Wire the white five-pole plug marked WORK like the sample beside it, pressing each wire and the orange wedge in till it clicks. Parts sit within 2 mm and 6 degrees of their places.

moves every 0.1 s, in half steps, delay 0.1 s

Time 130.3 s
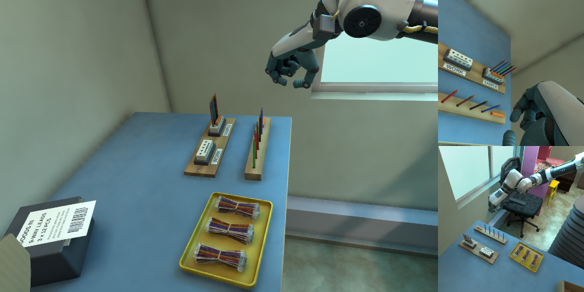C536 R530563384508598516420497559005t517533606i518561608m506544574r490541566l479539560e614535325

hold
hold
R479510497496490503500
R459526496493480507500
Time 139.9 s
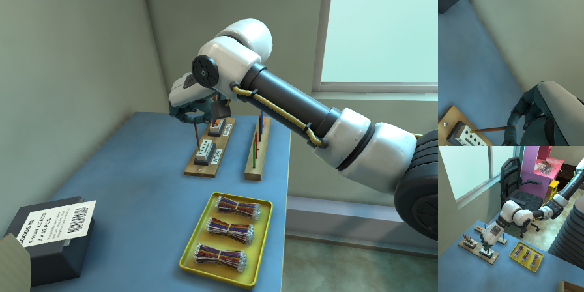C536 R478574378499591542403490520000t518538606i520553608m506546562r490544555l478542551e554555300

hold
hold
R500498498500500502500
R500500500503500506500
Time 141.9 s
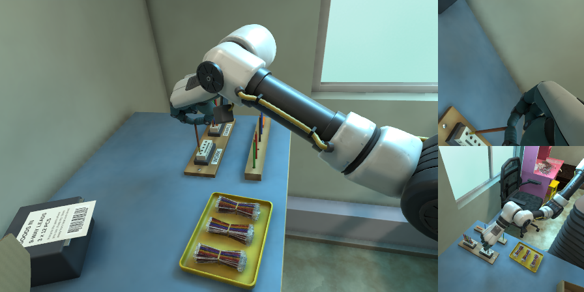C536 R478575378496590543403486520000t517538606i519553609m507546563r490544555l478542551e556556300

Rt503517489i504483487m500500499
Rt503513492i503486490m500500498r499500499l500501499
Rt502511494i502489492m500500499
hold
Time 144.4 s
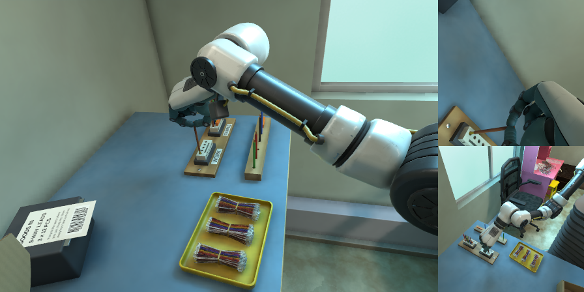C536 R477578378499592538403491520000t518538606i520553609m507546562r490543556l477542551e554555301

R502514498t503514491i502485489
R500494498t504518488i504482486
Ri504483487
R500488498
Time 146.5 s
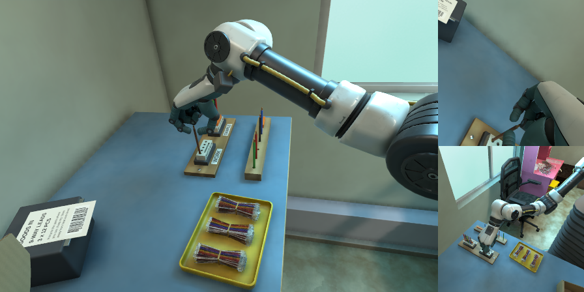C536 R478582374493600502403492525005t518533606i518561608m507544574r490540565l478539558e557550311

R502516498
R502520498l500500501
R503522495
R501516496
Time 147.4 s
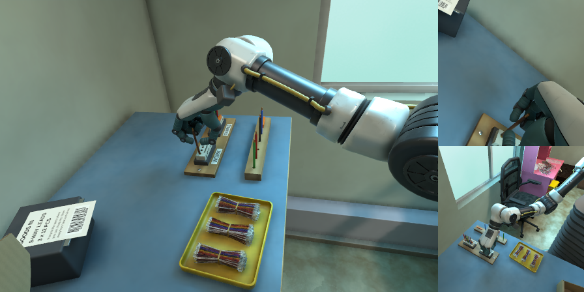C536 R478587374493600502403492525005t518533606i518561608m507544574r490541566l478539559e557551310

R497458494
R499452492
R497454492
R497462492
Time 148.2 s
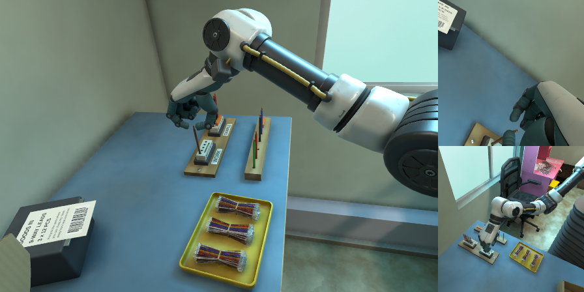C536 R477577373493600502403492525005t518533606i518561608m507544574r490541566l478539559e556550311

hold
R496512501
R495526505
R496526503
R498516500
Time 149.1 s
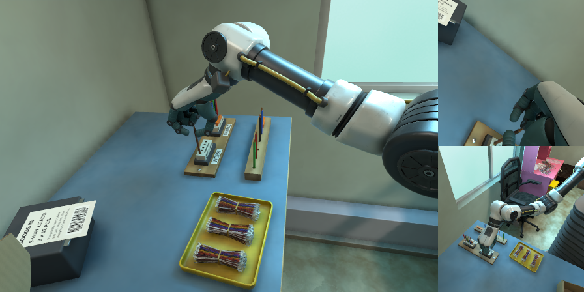C536 R476582374492600502403492525005t518533606i518561608m507544572r490541566l478539559e556550311

R508522497m499500503
R508524497
R508526497
R506526497m500501505
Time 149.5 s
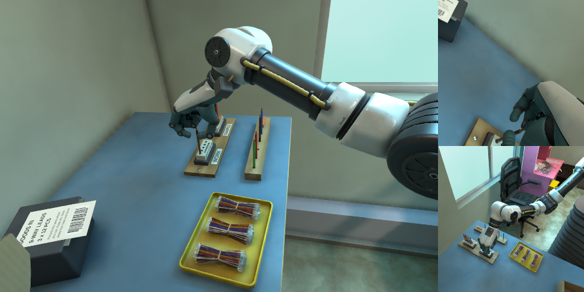C536 R477584374491600503403491525005t518533606i518561608m506543570r490541566l478539559e557550310

R507526495
hold
Rm500500508
R505524495
Rm500500509
R505504495m500500510
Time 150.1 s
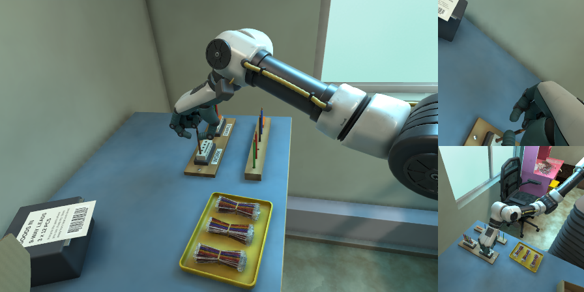C536 R477584374491600503404491524005t518533606i518561608m506544568r490541566l478539559e557550310

R505468495m500500511
R521448507m500501511
R547444527m500500505
R576462545m500499499
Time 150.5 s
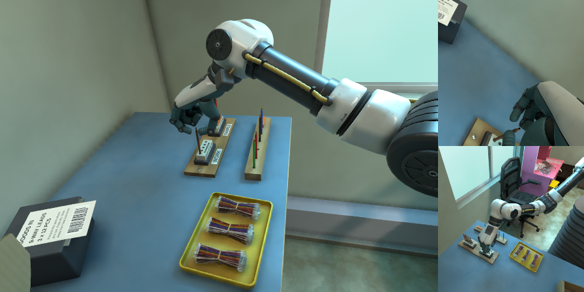C536 R480578376492600502403492525005t518533606i518561608m506544580r490541566l478539559e560549314

R592482554m500499497
R597494560m500499496
R597498562
R592498558m500500498
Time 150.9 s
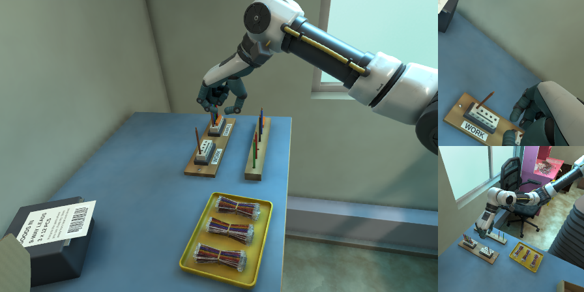C536 R498575387492600502403492525005t518533606i518561608m506543577r490541566l478539559e577545323

R590498555m500500498
R574498545
R556498532
R531496517m500501499
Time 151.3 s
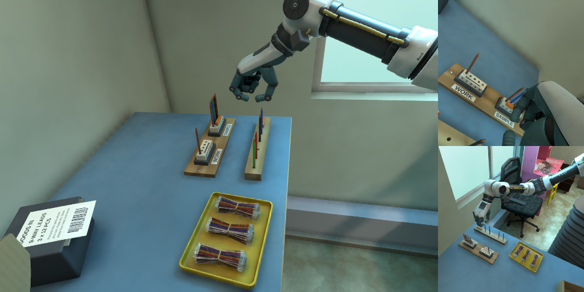C536 R514576398492600502403492525005t518533606i518561608m506543575r490541566l478539559e589539329

R513496506
hold
hold
R501516492500500502500
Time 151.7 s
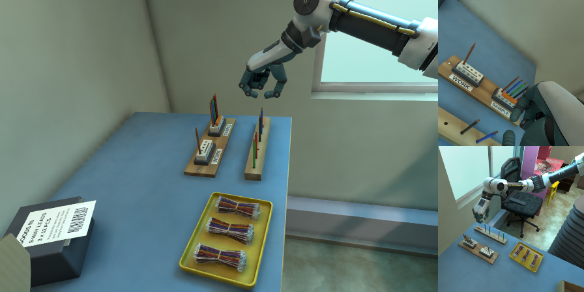C536 R517575400492600502403492525005t518533606i518561608m506544574r490541566l478539559e590538330

R502536489503500506500
R502546489
R501536494
R499524496
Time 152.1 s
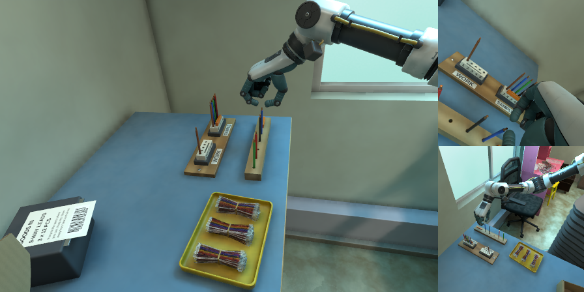C536 R517582398490599503404489525005t518533606i518561608m506544574r490541566l478539559e591541328

R500512498
R498502498
hold
hold
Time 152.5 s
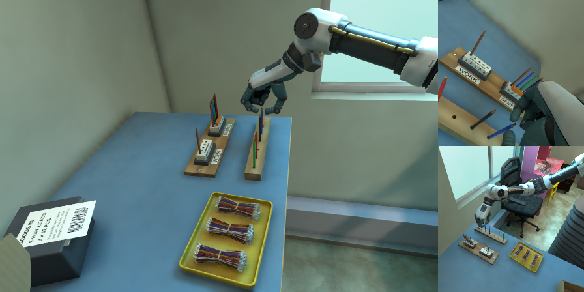C536 R516585399490599503404489525005t518533606i518561608m506544574r490541566l478539559e590542327

hold
R502496498t500505500i501494499
hold
hold
Ri500495500
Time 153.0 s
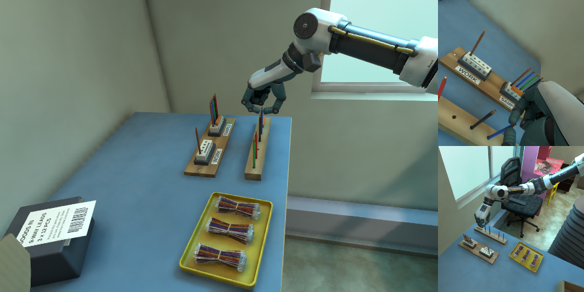C536 R517585399490599503404489525000t518537606i519556607m506544574r490541566l478539559e590542327

hold
Rt500500498i500497498r500500499
Rt501510493i502490493m500500497r500500497l501500498
Rt503518487i504484487
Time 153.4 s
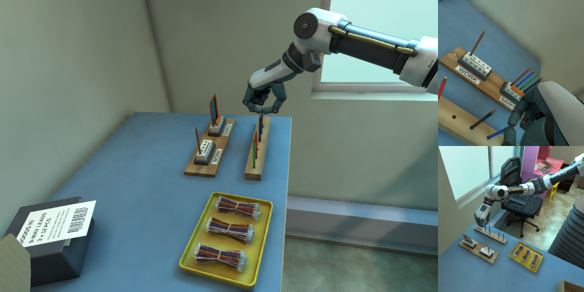C536 R517585399490599503404489525000t518537605i520553607m506544574r490541565l479539559e590541327

Rt503520486i504482486m500500497r500500497l501500497
Rt503521486i503480486m500500497r500500497
Rt504522486m500500497l501500498
Rm500500497r500500497l501501498
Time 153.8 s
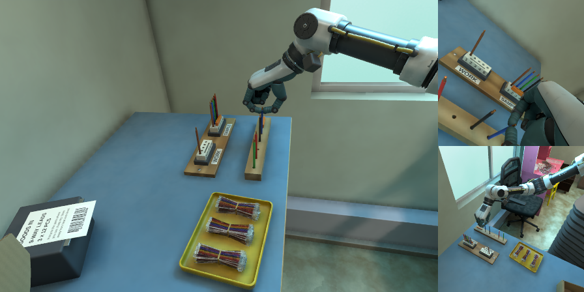C536 R517585399490599503404489525000t517538606i519553607m507544569r490540562l479539556e590541327

Rt504519488i504483488m500500497l500500498
Rt503514491i503487491m500500497r500500497l500500498
Rt502510494i502491494m500500497l500500498
R502494498m500500497r500501497l500501498
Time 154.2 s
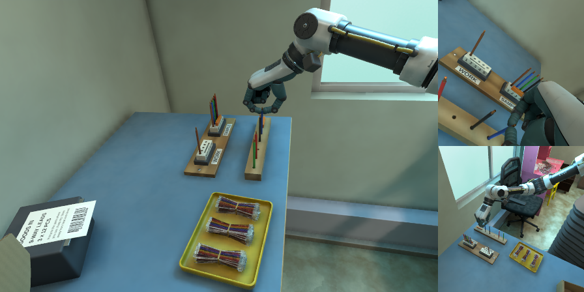C536 R517585399490599503404489525000t517538606i519553608m507544566r490540559l479539553e590541327

R502484498m500500497l500501498
R501470496
R501458496
R499450494m500501499r500501499l500501499
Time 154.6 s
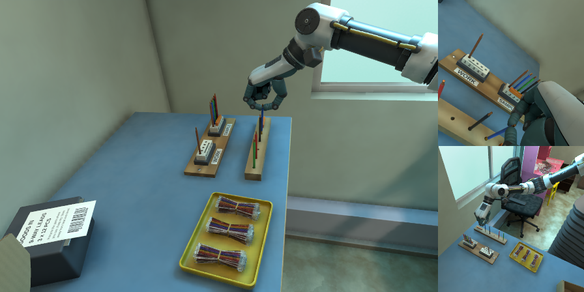C536 R517581398490599503404489525000t517538606i519553608m507544563r490541557l478540551e592540328

R489452492
R471460484
R445476472498500498500r499501499
R423490462
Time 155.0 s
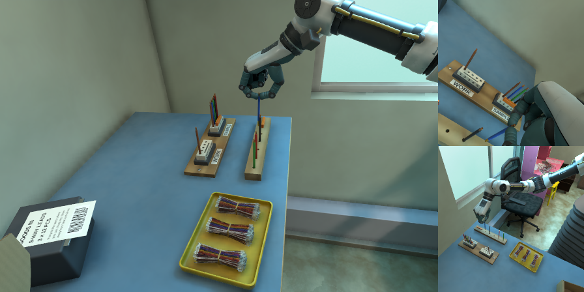C536 R512574396490599503404490525000t517538606i519553608m507545562r490542556l478541551e588540328

R410496456
R412498455
R412498457500500498500
R416498459
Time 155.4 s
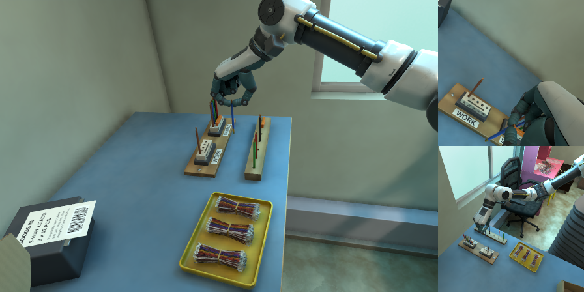C536 R494574388491600502404491525000t517538606i519553608m507545562r490542556l478541551e571545322

R421498460
R430498465502500498500
R449498472
R469496483
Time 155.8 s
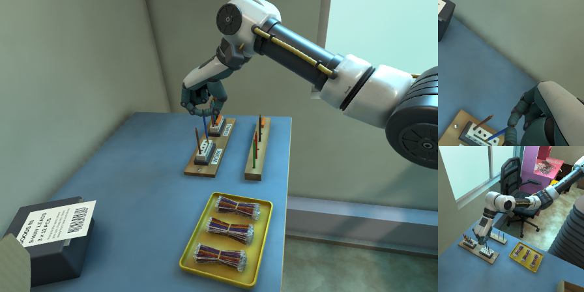C536 R480575381492600502403492525000t517538606i519553608m507545562r490542556l478541551e557546317

R488496490
hold
hold
hold
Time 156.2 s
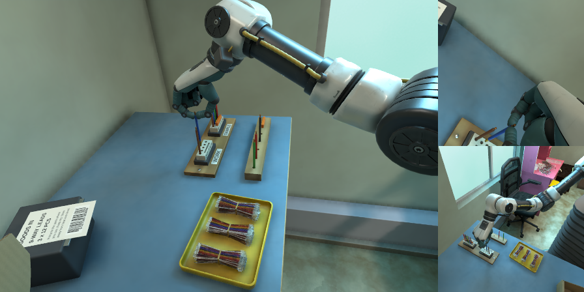C536 R478575380492600502403492525000t517538606i519553608m507545562r490542556l478541551e556546316

R500496498
R500500498498500500500
R500504498496500501500
R502506498496500503500
R502508498
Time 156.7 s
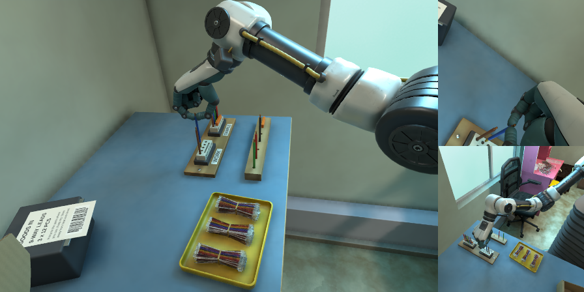C536 R478576380492600500403492525000t517538606i519553608m507545562r490542556l478541551e556545316

R502510498498500500500
R502510498
R499508496
R499508496
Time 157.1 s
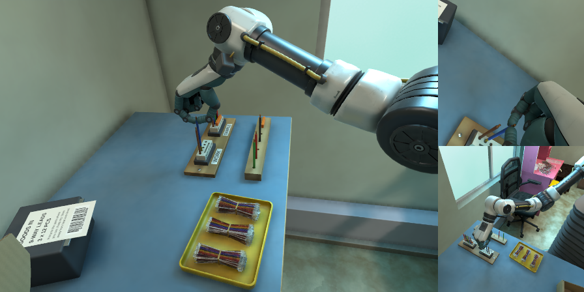C536 R478578380492600499403492525000t517538606i519553608m507545562r490542556l478541551e556546316

R499508496t503510495r500501500
R502508498
R502510498t503511494i502490493
R502512498t503513492i503488491
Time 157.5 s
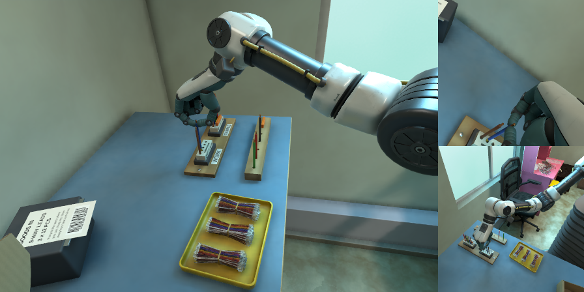C536 R478580380491600499403492525000t518538606i519552607m507545562r490543556l478541551e556546316

R501510496t502516491i503486489
Rt503518489i504484487
Rt503520488i504482486
Rt504522486i505480484
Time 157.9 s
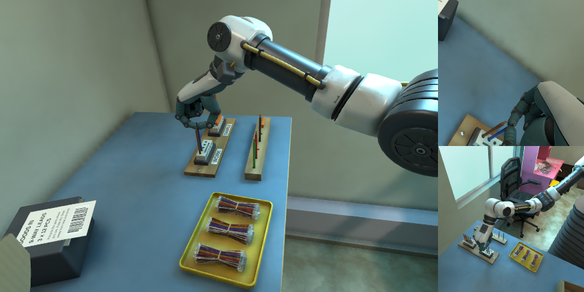C536 R478581380491600499403492525000t518538606i519553607m507545562r490543556l478541551e556546316

hold
R502500498t502513493i503488492
R502498498t500501499i500499499
Rt500498500i500502500
Rt500496500i499504500
R501496492502500500500t500494500i499508500m500500502r500499502l500499501
R499492480504500499500t500494501i499508500m500499507r500498503l500499503
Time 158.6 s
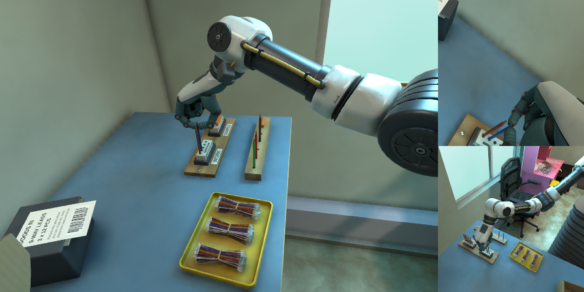C536 R478582380492600499403492525000t518535605i519555607m507545562r490543556l478541551e556546315

R498494474506500499500t500499501i500505501m500498508r500498507l501498506
R499502480m500498508r500500505
R501510492i500499500m500500505r500499503l501499503
R502518498m500500504r500500502l500500502
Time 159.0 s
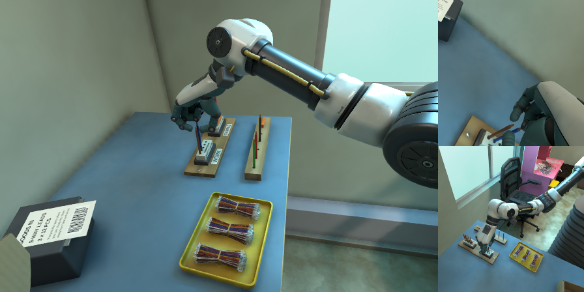C536 R478582377492600502403492525005t518533607i518562608m507543571r490541562l479539556e557549313

R504526497m499500503r500500502l500500502
R503534495m499501503r500500502
R505534495m499501504r500500502l500500502
R505528495m500500506
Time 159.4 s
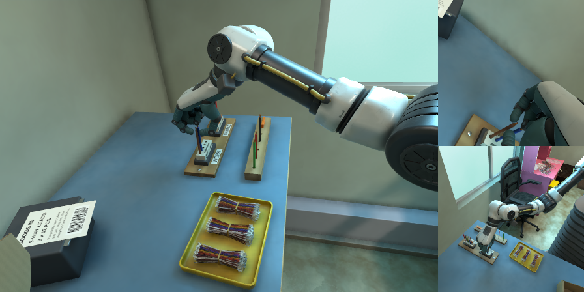C536 R478584377491600503404491525004t518533606i518561608m506543569r490541564l478539558e557549312

R505526495r500499501l501500501
Rm500499508r500499501
Rm500500509
R503522495m500500510
R503494495
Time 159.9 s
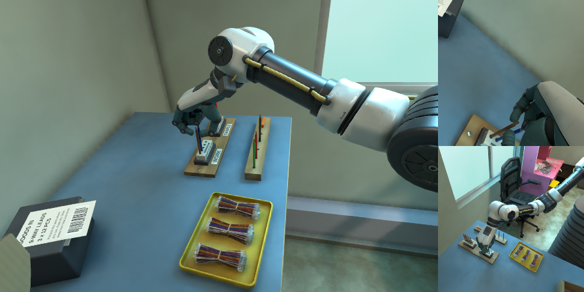C536 R478584377491600504404490525004t518533606i518561608m506542569r490540566l479539560e557549312

R507462495m499501510
R528448487m499502509
R553448479m500501502
R582470469m500500499
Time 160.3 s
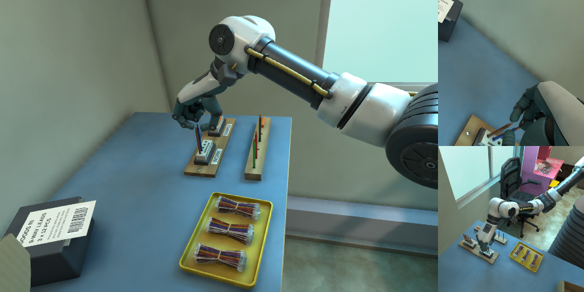C536 R481578376492600502403492525004t518533606i518561608m506543580r490540566l479539560e563551313

R595486463
R597496462m500499498
R590500465m500500498
R567500473m500500498
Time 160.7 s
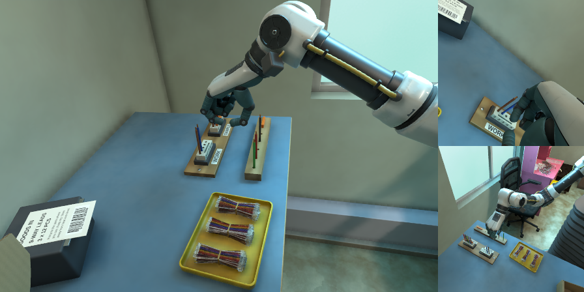C536 R500575370492600503403492525004t518533606i518561608m506543578r490540566l479539560e587553314

R546500481m500500498
R523498490
Rm500500499
Rm500501499
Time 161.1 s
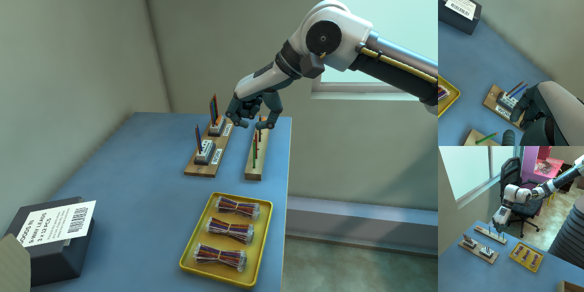C536 R508576366492600502403492525004t518533606i518561608m506543575r490540566l479539560e597551315

hold
hold
hold
R501516494500500502500
R502536489501500504500
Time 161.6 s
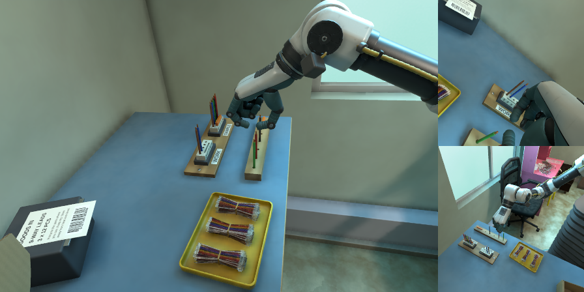C536 R508576367492600502403492525004t518533606i518561608m506544574r490540566l479539560e597551315

R500546490501500504500
R499538494
R498524498
R500512498
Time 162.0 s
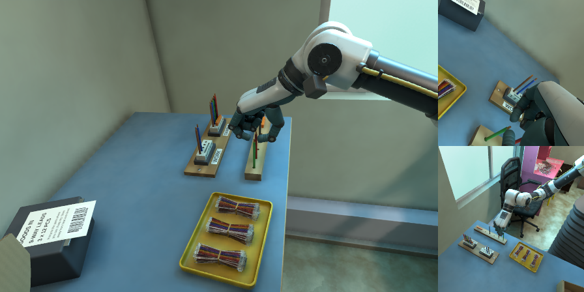C536 R508584365490599502404490525004t518533606i518561608m506544574r490540566l479539560e598554311

R500504498
hold
hold
hold
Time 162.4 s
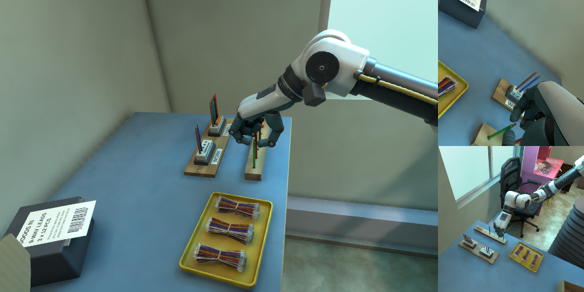C536 R508585366490599502404490525004t518533606i518561608m506544574r490540566l479539560e598554311

Rt499505500i500495500
hold
hold
Ri500495500
hold
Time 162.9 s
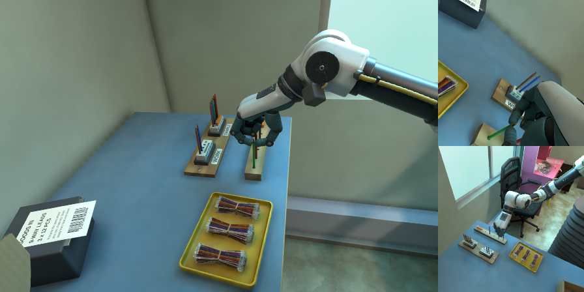C536 R508585366490599502404490525000t517538607i519556608m506544574r490540566l479539560e598554311

Rt500497500i500499500
Rt502506495i502493495m500500498r500500498l500500499
Rt503516489i504486489m500500497r500500497l500500497
Rt503522484i504481485m500500497
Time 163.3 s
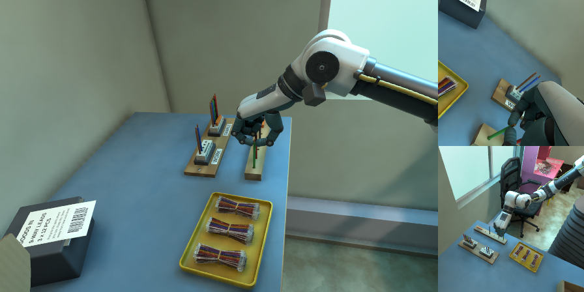C536 R508585366490599502404490525000t518538605i520553607m506544573r490540565l479539558e598554311

Rt503520486m500500497r500500497l501500497
Rt503522486i504480486m500500497r500500497l501501498
Rt503522485m500500497l501501498
Ri504480485m500500497r500500497l500500498
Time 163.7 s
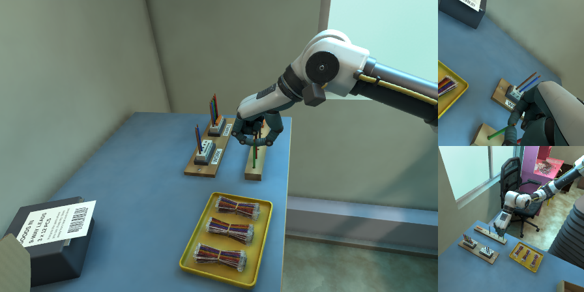C536 R508585366490599502404490525000t518538606i519553608m506544569r490540561l479540555e598554311

Rm500500497l500500498
hold
Rm500500497r500501497l500501498
hold
R500496498
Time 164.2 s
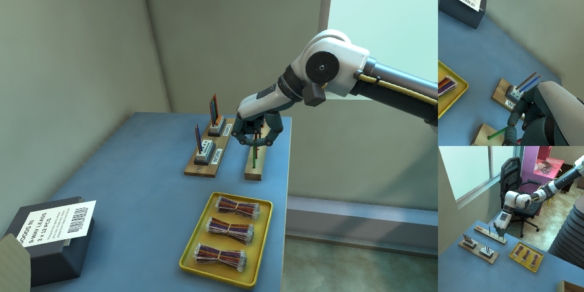C536 R508585366490599502404490525000t518538606i519553608m506544565r490541557l479541552e598554311

R500484498i505480484m500501498r500501499l500501499
R500470498
R500458498
R498452500r499501499
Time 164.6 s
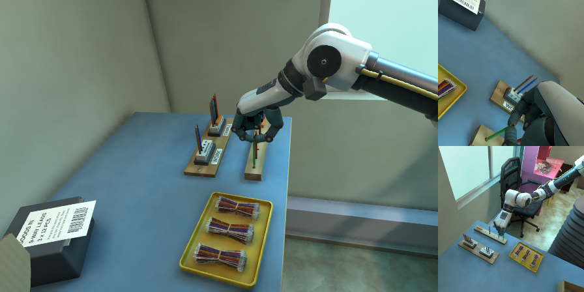C536 R508581366490599502404490525000t517538606i519553608m506545563r490541557l478542551e598553313

R487454506
R470460515
R446476531
R426490542500500498500
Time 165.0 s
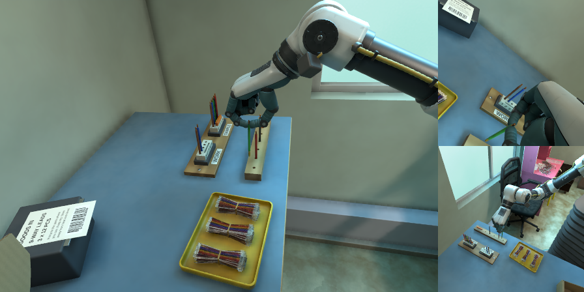C536 R503574369490599502404490525000t517538606i519553608m506545563r490542556l478542551e590552315

R415500548
R413500548502500498500
R420498545502500498500
R431496539502500498500
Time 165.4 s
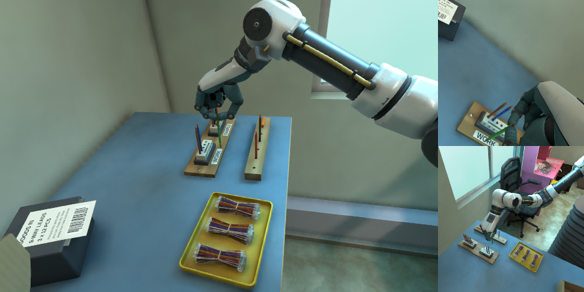C536 R486575379491600501403491524000t517538606i519553608m506545563r490542556l478542551e565549317

R452496528
R470498515
R486498504502500500500
R496496501
